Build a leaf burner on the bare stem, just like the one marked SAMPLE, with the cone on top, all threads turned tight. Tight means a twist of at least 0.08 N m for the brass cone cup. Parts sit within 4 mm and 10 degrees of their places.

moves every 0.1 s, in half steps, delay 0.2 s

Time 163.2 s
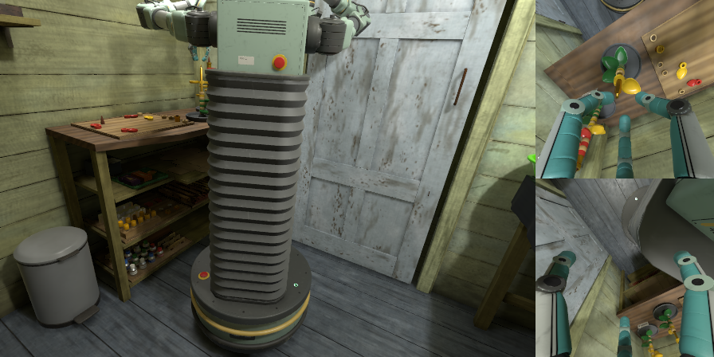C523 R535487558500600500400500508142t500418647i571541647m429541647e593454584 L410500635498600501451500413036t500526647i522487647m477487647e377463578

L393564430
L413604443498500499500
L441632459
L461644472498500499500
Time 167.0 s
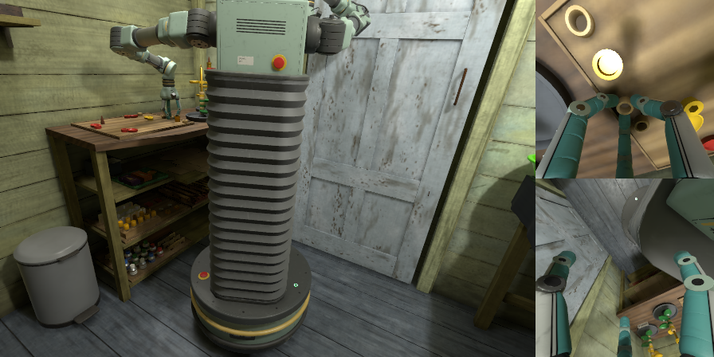C523 R534487557500600500400500508142t500418647i571541647m429541647e593454584 L379573615500600500451500413021t500518647i515491647m483490646e359490552

L501476498
L501452498
L503422499
L506402499
L509378504
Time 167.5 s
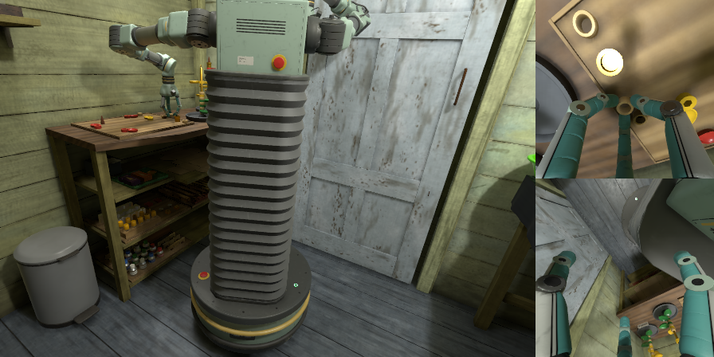C523 R534487558500600500400500508142t500418647i571541647m429541647e593454584 L379568615500600500451500413021t500518647i516491646m483490646e358489551

L514362504
L519350508
L521346509
Re503502499 L521342511e512450529
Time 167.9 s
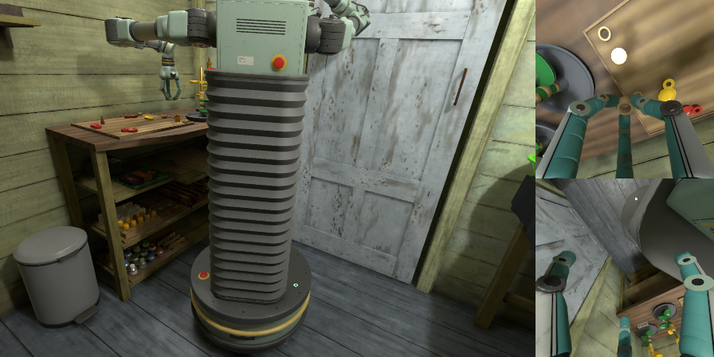C523 R534487557500600500400500508142t500418647i571541647m429541647e593454583 L380546616500600500451500413021t500518647i516491646m483490646e357483549

L521344511
L531346515
L547356523
L574378541
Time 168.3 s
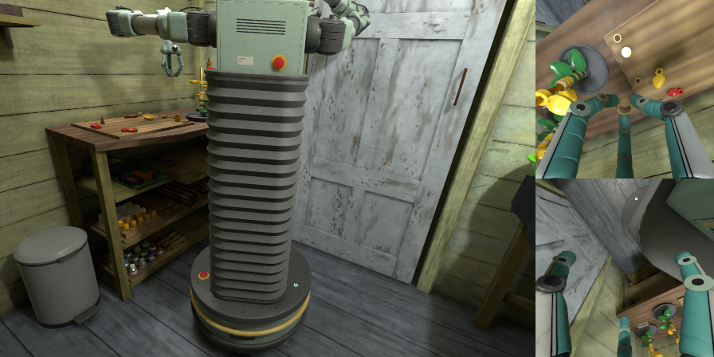C523 R534487557500600500400500508142t500418647i571541647m429541647e593454583 L384517619500600500450500413021t500518647i516491646m483490646e359474553

L597408556
L610446565e573452593
L610474565e572466583
L595490555
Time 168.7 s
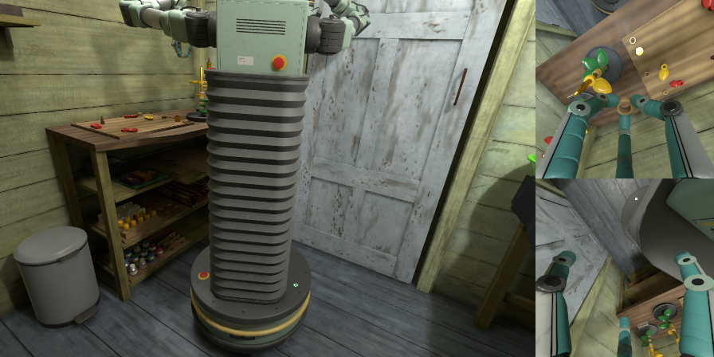C523 R534487557500600500400500508142t500418647i571541647m429541647e593454584 L398497627500600500451500413021t500518647i516491646m483490646e367463565

L575496542m510507495
L545498522
hold
hold
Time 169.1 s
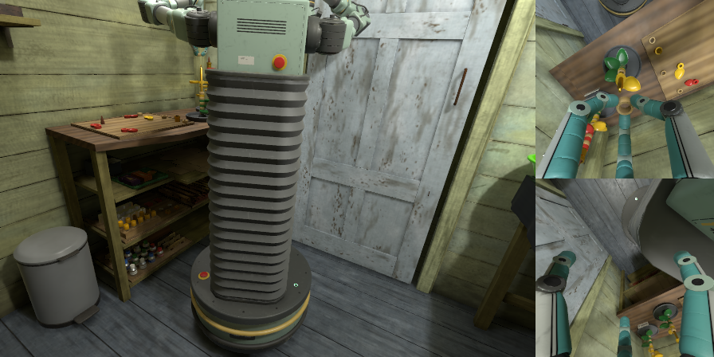C523 R535487558500600500400500508142t500418647i571541647m429541647e593454584 L414495637499600499451499413021t500518647i515491646m483490646e379458579

hold
hold
L501512498
L501528498
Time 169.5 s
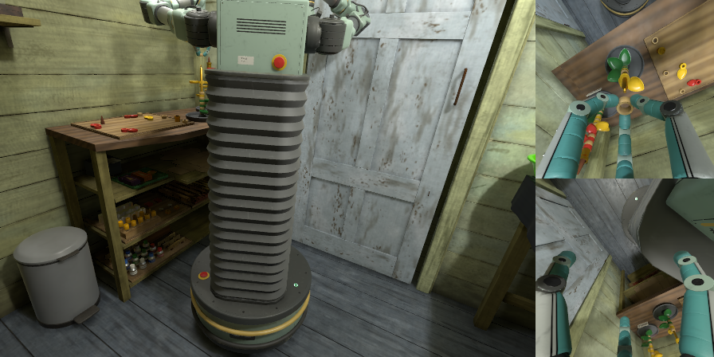C523 R534487557500600500400500508142t500418647i571541647m429541647e593454584 L415495637500600500451500413021t500518647i515491646m483490646e380458580

L501544496499500502500
L501548496
L502550497500500500500
L501552498i490508495m511507494
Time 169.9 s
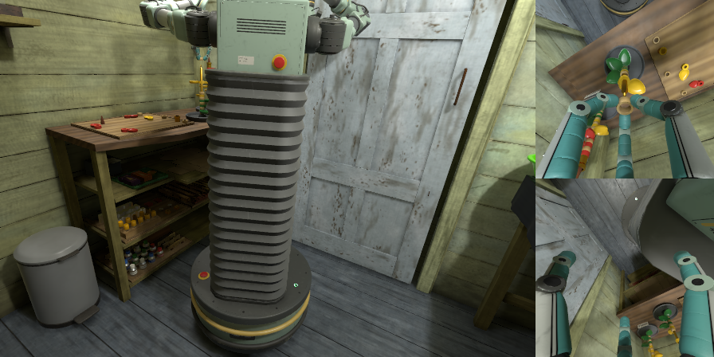C523 R535487557500600500400500508142t500418647i571541647m429541647e593454584 L415500638499600499451499413021t500518647i515491646m483490646e379461580

L502554497
L502552497
L502552497
L502550497
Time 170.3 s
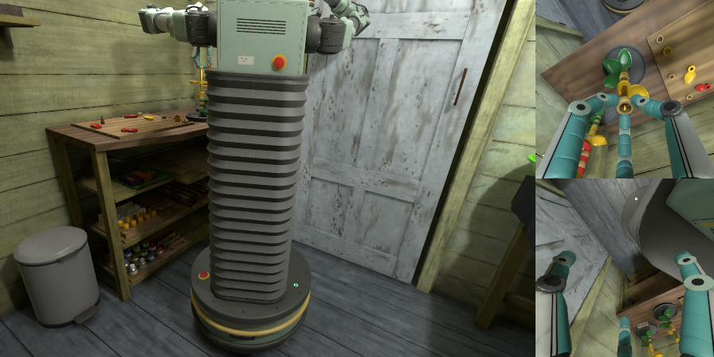C523 R534487557500600500400500508142t500418647i571541647m429541647e593454584 L415511637499600499451499413021t500518647i516491647m483490646e378468580

L502544497
L502536497
L502526497
L502518497
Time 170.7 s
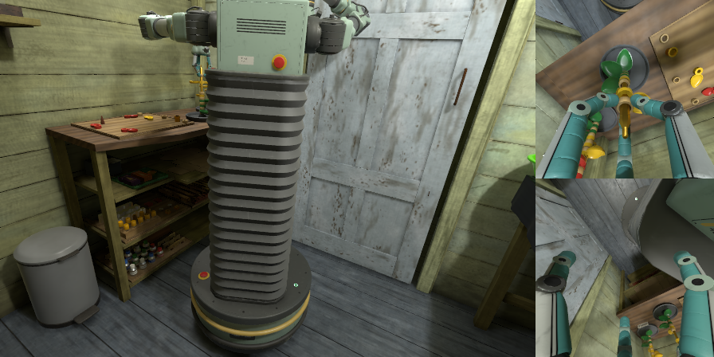C523 R534487558500600500400500508142t500418647i571541647m429541647e593454584 L415521638499600499451499413021t500518647i516491647m483490646e377473580

L502512497
L502510497
L502510497
L502510497
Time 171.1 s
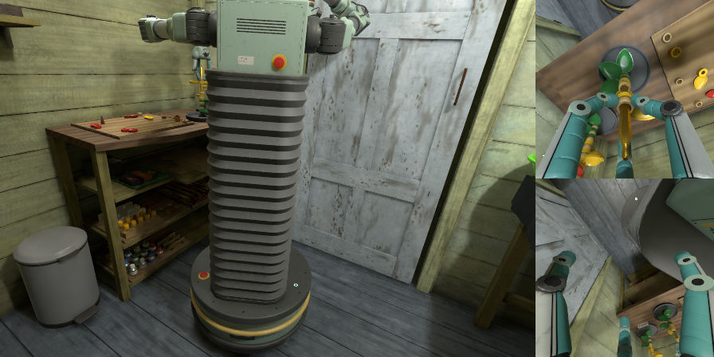C523 R534487557500600500400500508142t500418647i571541647m429541647e593454584 L415525637499600499451499413021t500518647i516491647m483490646e377476580

L502510497
L501508498
L502504497
L502500497
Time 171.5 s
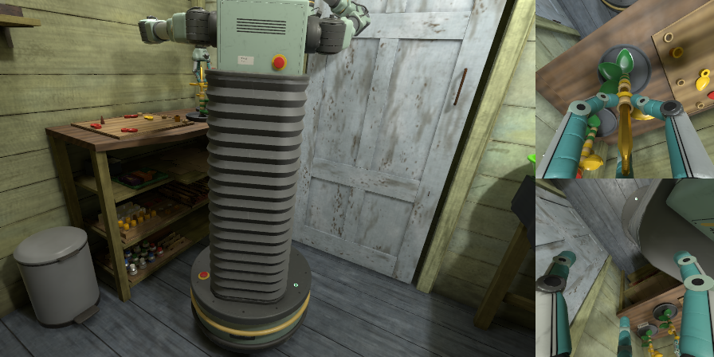C523 R534487557500600500400500508142t500418647i571541647m429541647e593454584 L415527637500600499451499413021t500518647i516491647m483490646e377478580

hold
hold
hold
Lt500492497i491506496m508506496
Lt500497499i496503499m504503499
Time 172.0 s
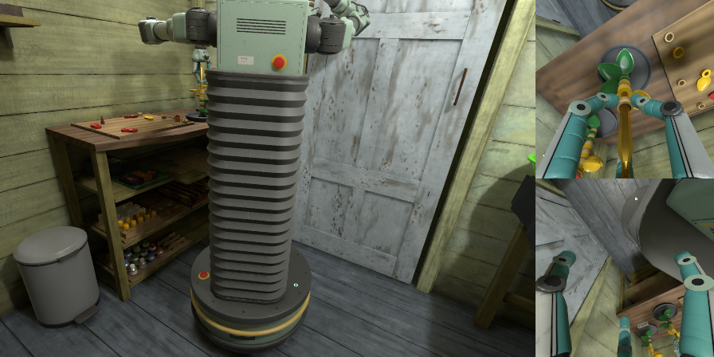C523 R534487557500600500400500508142t500418647i571541647m429541647e593454584 L415528637500600499451499413021t500518647i516491647m483490646e377478579

Lt500501500i501500500m499500500
Lt500502500i502499500m499499500
Lt500503499i503499499m498499499
Lt500504500i503498500m497498500
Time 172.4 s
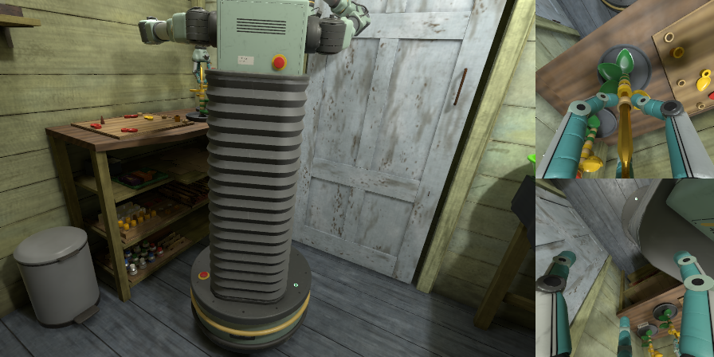C523 R534487557500600500400500508142t500418647i571541647m429541647e593454584 L415528637500600499451499413024t500519647i517490647m482490647e377478579

Lt500510500i509495500m490494500
Lt500509500m492495500
Lt500507500m495497500
Li503498500
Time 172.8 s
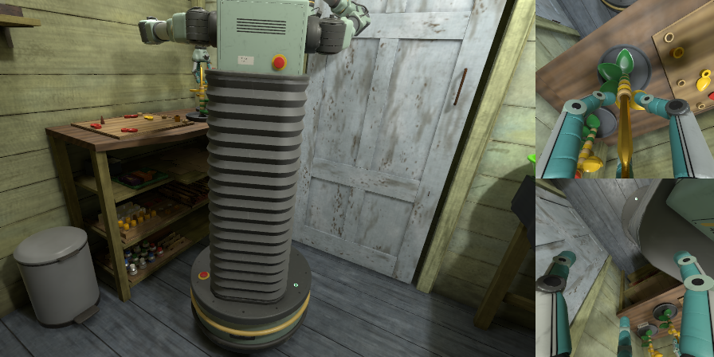C523 R534487557500600500400500508142t500418647i571541647m429541647e593454584 L415528637500600499451499413037t500526647i522487647m476486646e376478579

L501496498
L501476498
L501448498
L502418497
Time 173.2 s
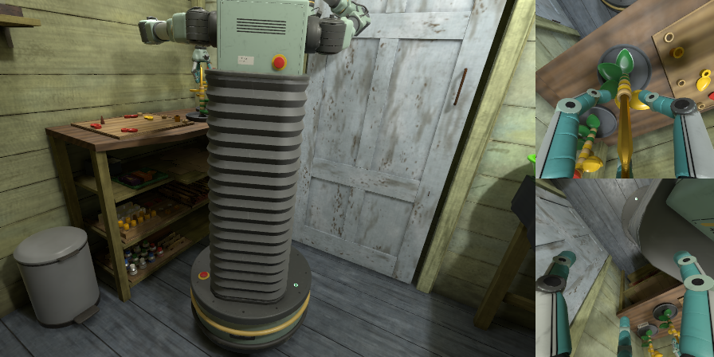C523 R534487557500600500400500508142t500418647i571541647m429541647e593454584 L415528637500600499451499413046t500531647i527485647m473484646e377478579

L502404497
L499396494
L492398490
L469412478500504500500
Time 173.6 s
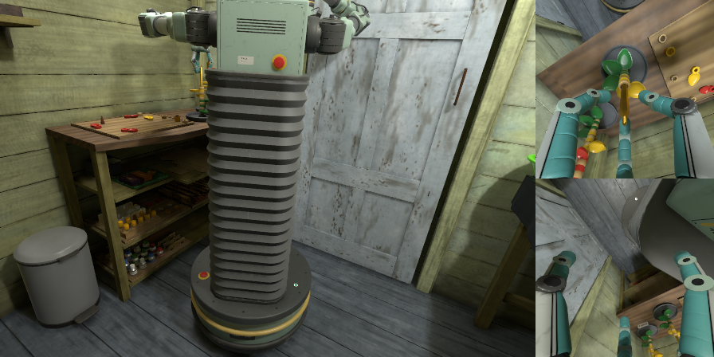C523 R534487557500600500400500508142t500418647i571541647m429541647e593454584 L415514637500600500451499413046t500531647i527485647m473484646e377471580

L441432462500510500500
L418460446499530502500
L408482440499552502500
L416502445500570500500
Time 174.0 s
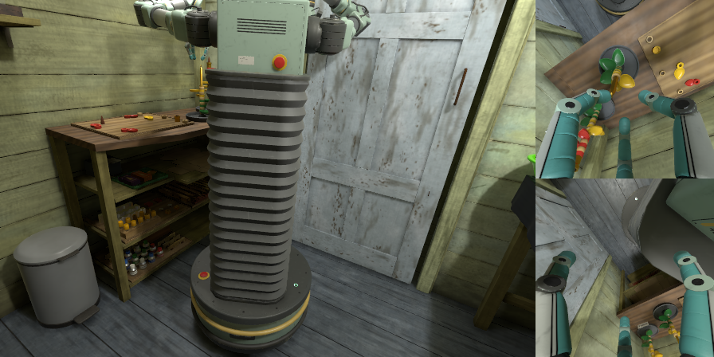C523 R535487558500600500400500508142t500418647i571541647m429541647e593454584 L408499633500600500447500415046t500531647i527485647m473484646e375461576

L431514455500576500500
L445524464500578500500
L453532469499578502500
L458538470499576502500
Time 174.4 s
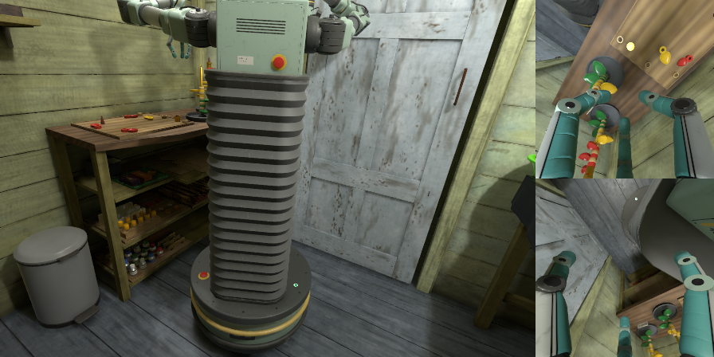C523 R534487557500600500400500508142t500418647i571541647m429541647e593454584 L392500624500600500416500445046t500531647i527485647m473484646e366461563

L458542470500576500500
L459546471500576500500
L463550473500578500500
L468552476502578501500
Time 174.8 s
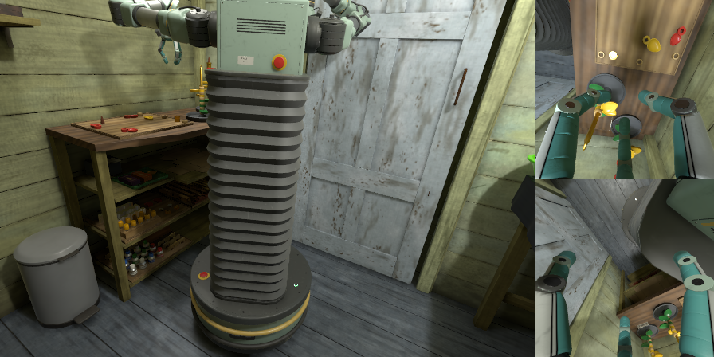C523 R534487557500600500400500508142t500418647i571541647m429541647e593454584 L384507619500600500400500492046t500531647i527485647m473484646e361464555

L469552478500578500500
L471554479500576500500
L473554480500576500500
L473556480502576501500
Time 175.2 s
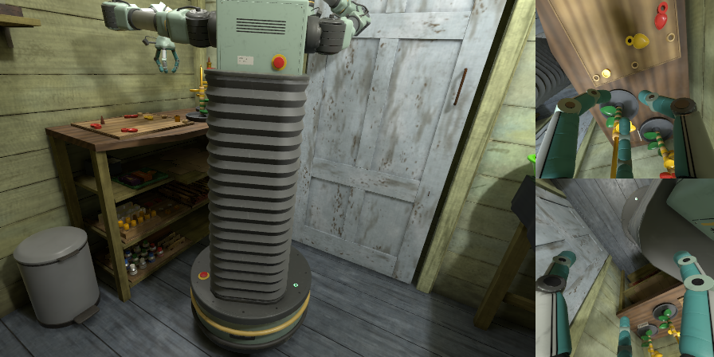C523 R534487557500600500400500508142t500418647i571541647m429541647e593454584 L377518615500600500409500541046t500531647i527485647m473484646e357469549

L474556481502578501500
L474558481500578500500
L474558481500578500500
L474558481500576500500
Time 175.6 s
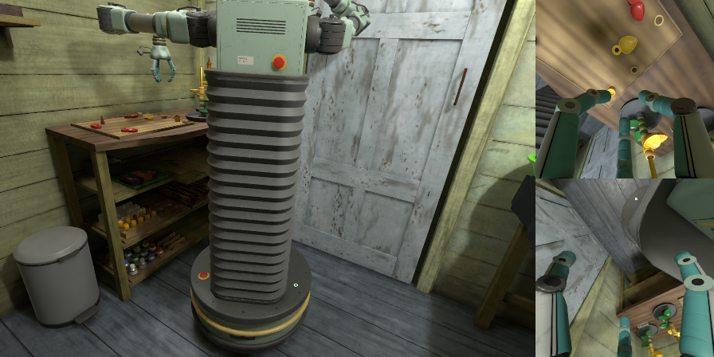C523 R534487557500600500400500508142t500418647i571541647m429541647e593454584 L372529612500600500439500579046t500531647i527485647m473484646e355473543

L475556479500576500500
L474558481502576501500
L473560480502576501500
L469568478502574501500
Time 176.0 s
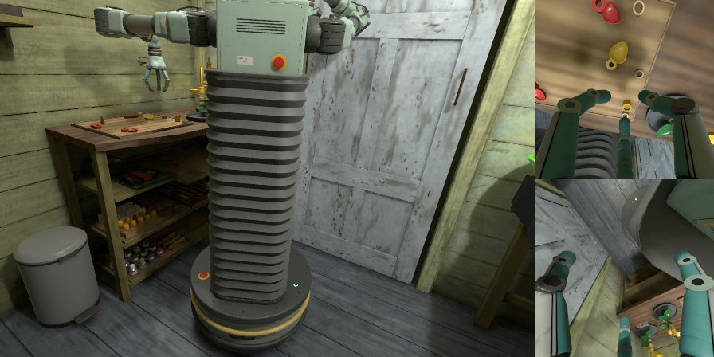C523 R534487557500600500400500508142t500418647i571541647m429541647e593454584 L367540609500600500484500599046t500531647i527485647m473484646e354476540

L466576475500570500500
L464578474500554500500
L468570476500534500500
L479546484502516501500
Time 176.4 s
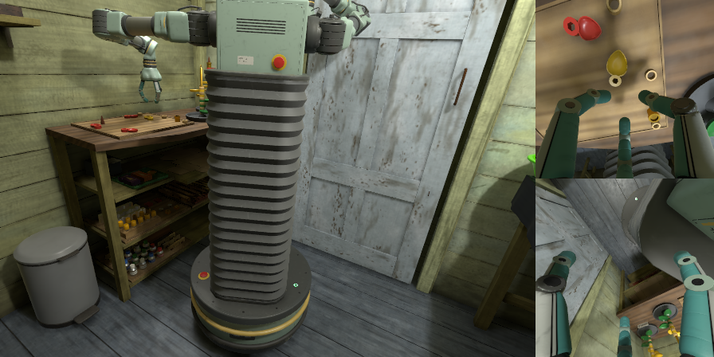C523 R534487557500600500400500508142t500418647i571541647m429541647e593454584 L362552605500600500525500597046t500531647i527485647m473484646e353478537

hold
L499500497
L502496497
hold
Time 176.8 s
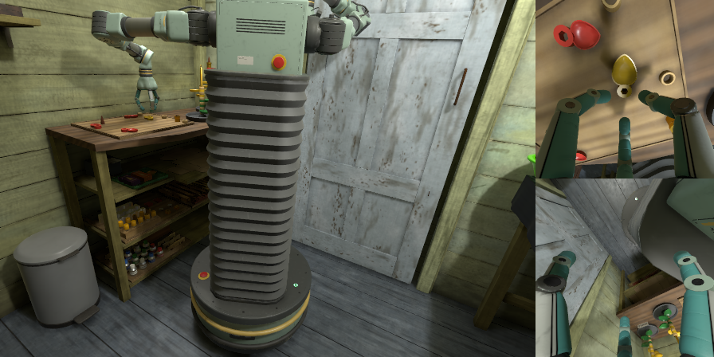C523 R534487557500600500400500508142t500418647i571541647m429541647e593454583 L357562603500600500540500592046t500531647i527485647m473484646e353480536

hold
L502510497500502500500
L504526498
L504538498
L501542498500502500500e505502525
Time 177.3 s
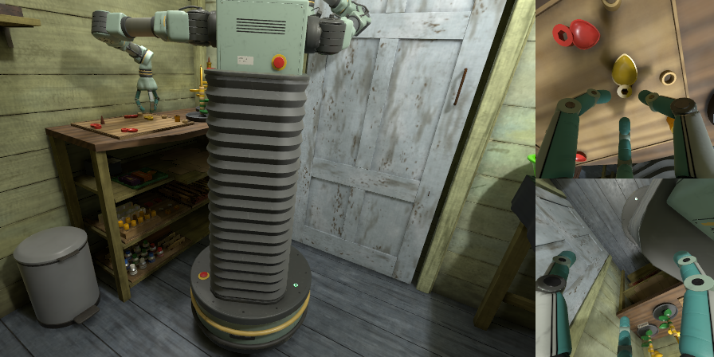C523 R534487557500600500400500508142t500418647i571541647m429541647e593454583 L357564602500600500540500591046t500531647i527485647m473484646e353480536

L501538496
L501530498
L502518497
hold
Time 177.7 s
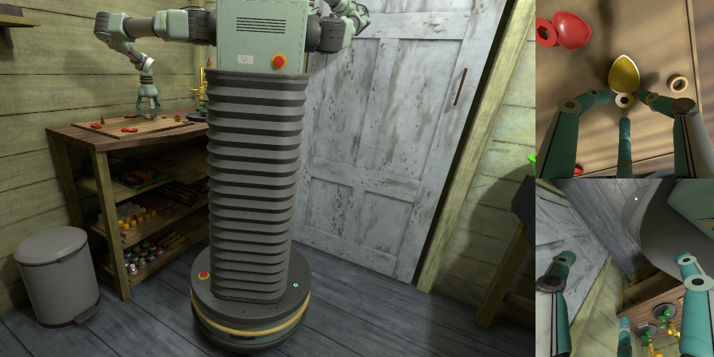C523 R534487557500600500400500508142t500418647i571541647m429541647e593454584 L357571602500600500541500591046t500531647i527485647m473484646e354481539

hold
hold
Lt500494500i495503500m504502500
hold
Lt500494500i495503500m504502500
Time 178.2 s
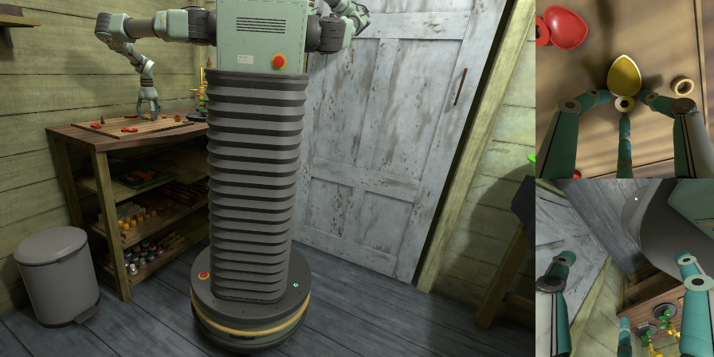C523 R534487557500600500400500508142t500418647i571541647m429541647e593454584 L357573602500600500541500591046t500531647i527485647m473484646e354481540

Lt500494500i495503500m504502500
Lt500495500i495503500m504502500
Lt500494500i495503500m504503500
Lt500494499i495503499m504503500
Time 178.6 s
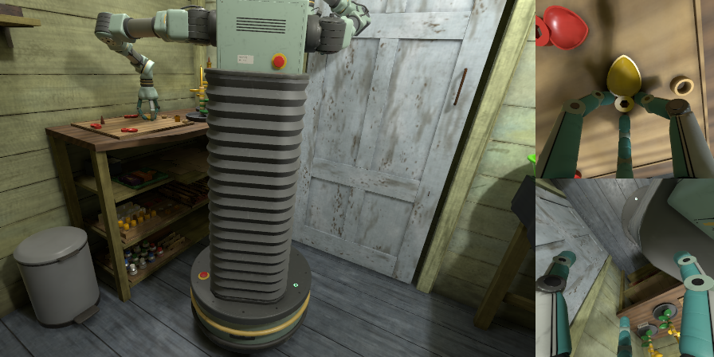C523 R534487557500600500400500508142t500418647i571541647m429541647e593454584 L357573602500600500541500591035t500525647i522487647m477486646e354481540

Lt500500499i499501499m504503500
Lm504502500
Li500501499m504502500
Lm504502500
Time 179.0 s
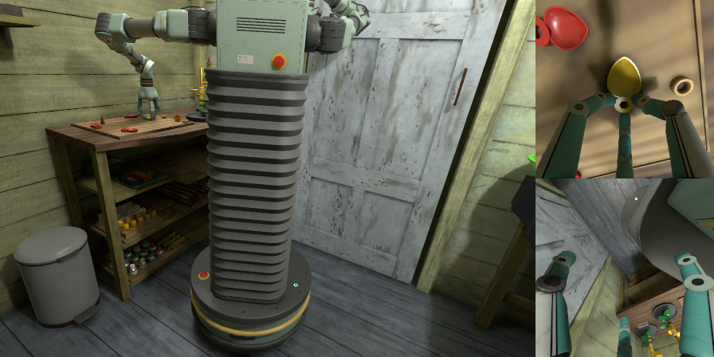C523 R534487557500600500400500508142t500418647i571541647m429541647e593454584 L357573602500600500541500591025t500520647i518489647m482490646e354481540

Lm504502500
Lm504503500
Lt500498500i497502499m502501499
Lt500495498i493504497m506503496
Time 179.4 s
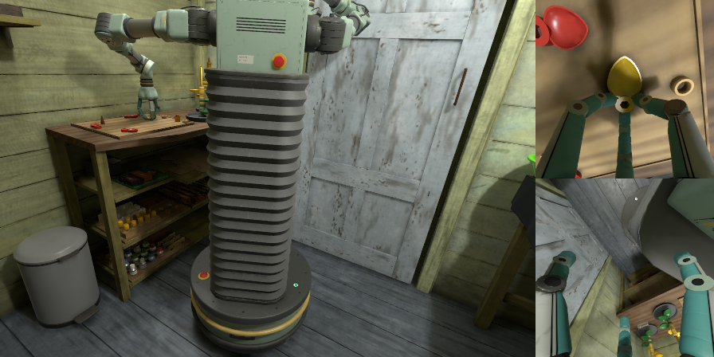C523 R534487557500600500400500508142t500418647i571541647m429541647e593454584 L357573602500600500541500591023t500522646i519489647m486492647e354481540

Lt500492497i489506495m509505494
Lt500494497i492504496m507504496
Lt500495498i493504497
Lm506503497
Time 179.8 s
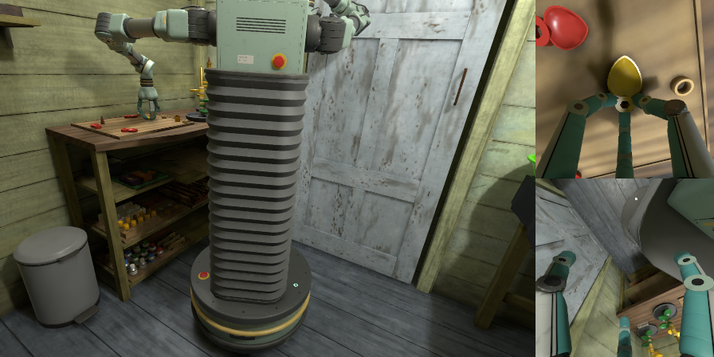C523 R534487557500600500400500508142t500418647i571541647m429541647e593454584 L357573602500600500541500591021t500521646i518490646m487493646e354481540

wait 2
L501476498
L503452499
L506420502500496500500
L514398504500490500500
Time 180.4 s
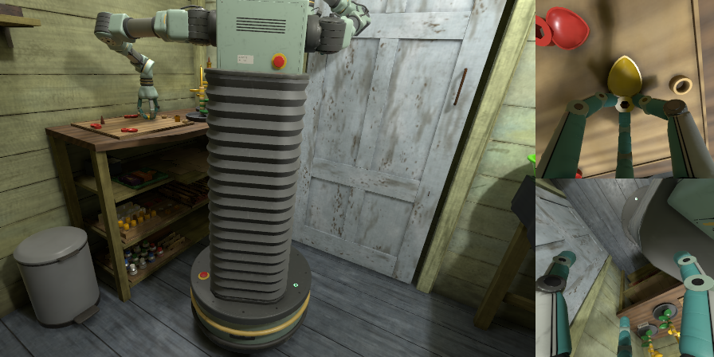C523 R534487557500600500400500508142t500418647i571541647m429541647e593454584 L357571602500600500541500591021t500520646i518490646m487493646e354481539

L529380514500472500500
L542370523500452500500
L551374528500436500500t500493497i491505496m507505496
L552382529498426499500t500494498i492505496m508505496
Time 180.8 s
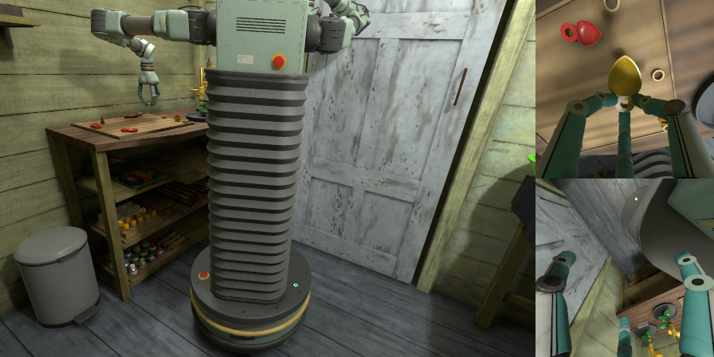C523 R534487557500600500400500508142t500418647i571541647m429541647e593454584 L359556604500600500535500594021t500521646i518490646m487493646e353478535

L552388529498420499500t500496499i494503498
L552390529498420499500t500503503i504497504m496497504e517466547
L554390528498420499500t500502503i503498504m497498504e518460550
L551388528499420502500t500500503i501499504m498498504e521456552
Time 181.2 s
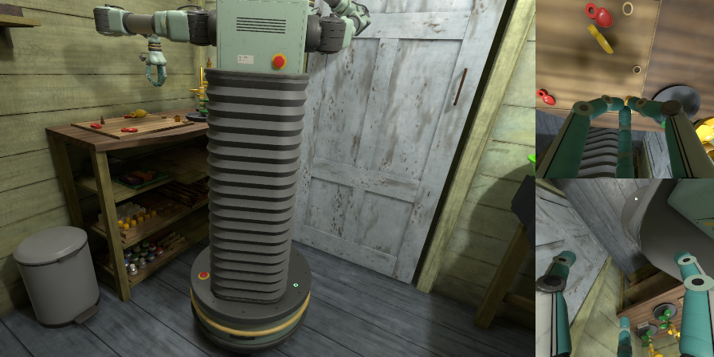C523 R534487557500600500400500508142t500418647i571541647m429541647e593454584 L368534609500600500490500600003t500513643i509496642m495498642e354475540

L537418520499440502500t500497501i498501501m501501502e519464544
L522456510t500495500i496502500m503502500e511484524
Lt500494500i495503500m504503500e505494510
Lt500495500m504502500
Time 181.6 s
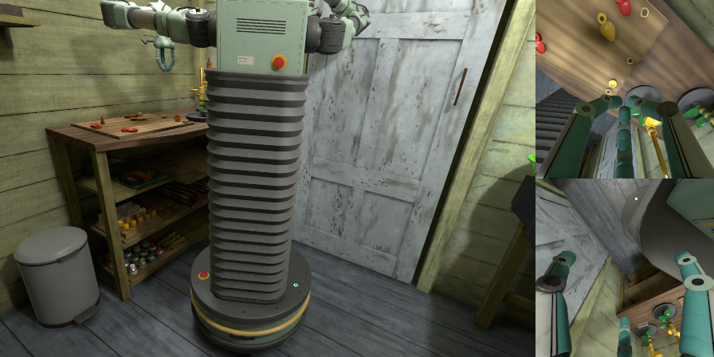C523 R534487557500600500400500508142t500418647i571541647m429541647e593454584 L377515615500600500445500584008t500514647i511494647m492495647e357468548

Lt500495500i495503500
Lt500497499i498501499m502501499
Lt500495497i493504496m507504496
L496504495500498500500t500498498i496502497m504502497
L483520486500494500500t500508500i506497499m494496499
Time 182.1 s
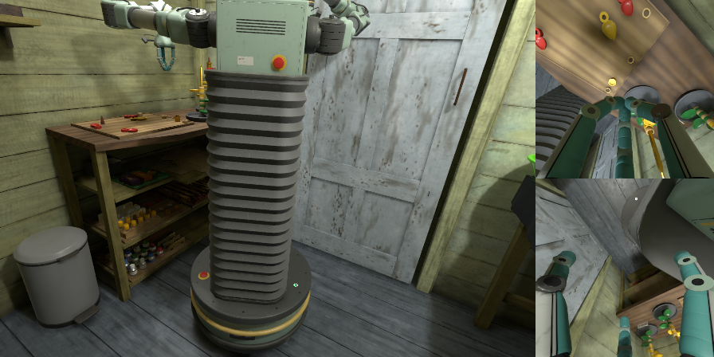C523 R534487557500600500400500508142t500418647i571541647m429541647e593454584 L377514615500600500442500582000t500509648i508496648m494497648e357467548

L464540479500480500500t500519500i516490500m483490500
L452556471500462500500t500521500i519489500m479488500
L446564469500446500500i515491500
L444566468500434500500
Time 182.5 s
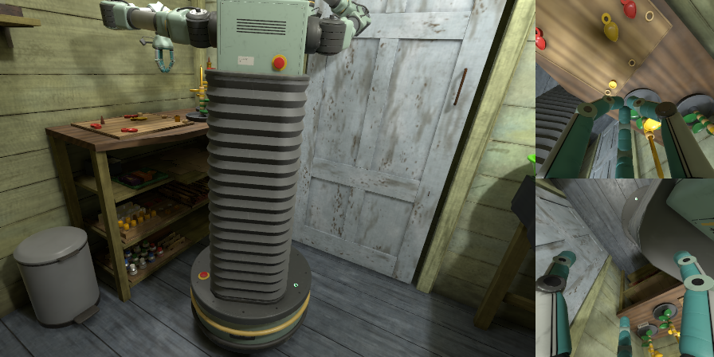C523 R535487557500600500400500508142t500418647i571541647m429541647e593454583 L376516614500600500440500580005t500512647i509495646m492496646e356469546

L446566469502428501500
L446566469502426501500m499499500
L446564469502426501500
L446564469500426500500
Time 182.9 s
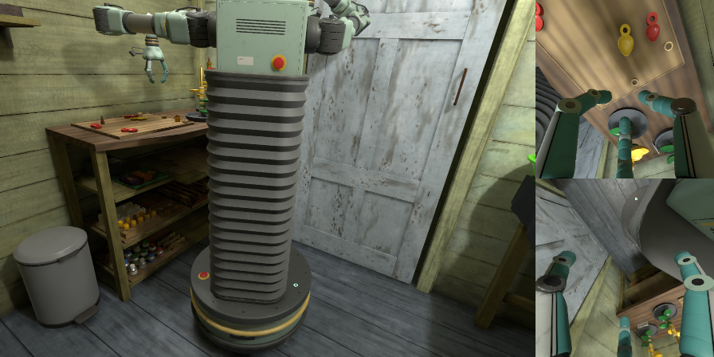C523 R534487557500600500400500508142t500418647i571541647m429541647e593454583 L364530608500600500413500549045t500531647i526485646m473485647e353475539

L446564469500426500500
L444566468500426500500
L444566468500428500500
L443566467502430501500
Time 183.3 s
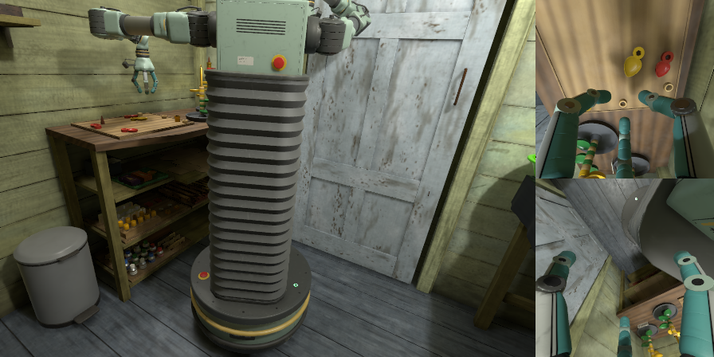C523 R534487557500600500400500508142t500418647i571541647m429541647e593454583 L355542604500600500400500510046t500531647i527485646m473484647e352478533

L446564469502442501500
L451558473502462501500
L464542479500480500500
L482520488
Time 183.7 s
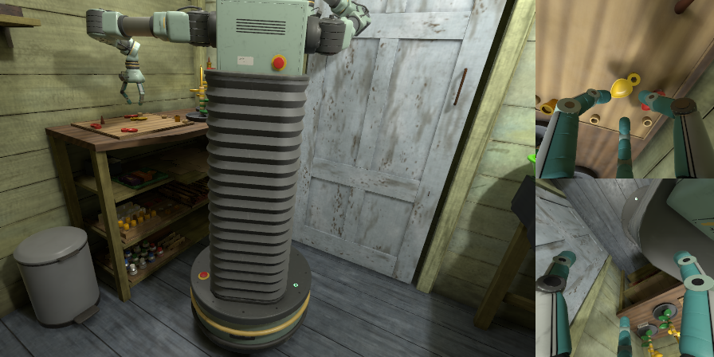C523 R534487557500600500400500508142t500418647i571541647m429541647e594454583 L343556598500600500408500461046t500531647i527485646m473484647e352480530

hold
hold
hold
hold
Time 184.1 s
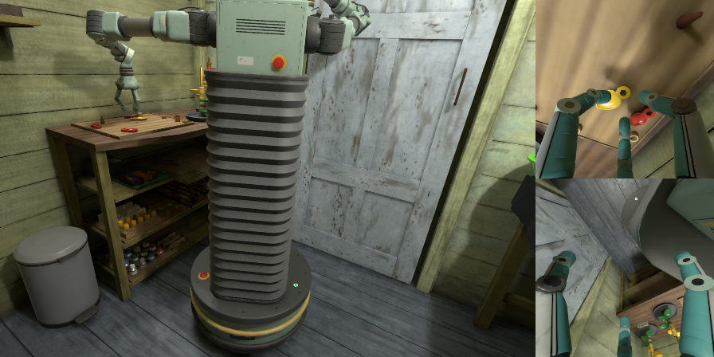C523 R534487557500600500400500508142t500418647i571541647m429541647e594454583 L338562595500600500412500453046t500531647i527485646m473484647e352480530

L502512497
L502530497
L502542497
L501544498
L501538498502500501500
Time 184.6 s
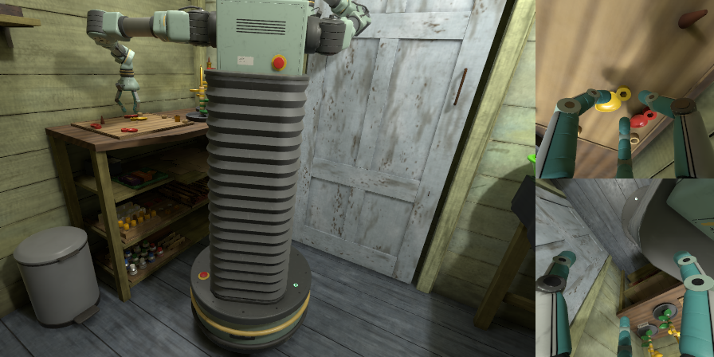C523 R534487557500600500400500508142t500418647i571541647m429541647e594454583 L338565595500600500412500453046t500531647i527485646m473484647e352480531

L501528498
L502514497
L502504497
hold
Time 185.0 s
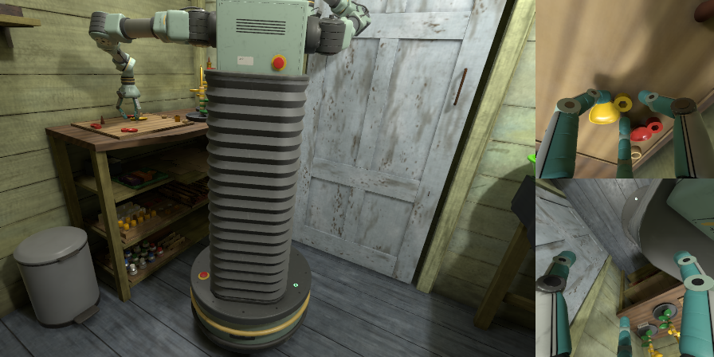C523 R534487557500600500400500508142t500418647i571541647m429541647e594454583 L338573595500600500412500453046t500531647i527485646m473484647e352482533

hold
hold
Lt500495500i496502500m505503500
hold
Lt500495500i496502500m505503500
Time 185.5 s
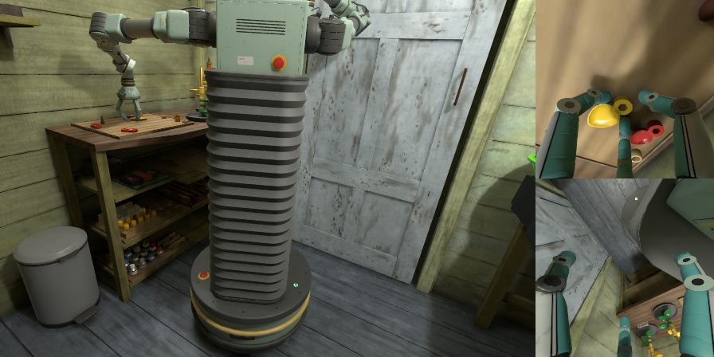C523 R534487557500600500400500508142t500418647i571541647m429541647e594454583 L338574595500600500412500453046t500531647i527485646m473484647e352482534

Lt500495500i496502500m505503500
Lt500495500i496502500m505503500
Lt500495500i496502500m505503500
Lt500495500i496502500m505503500
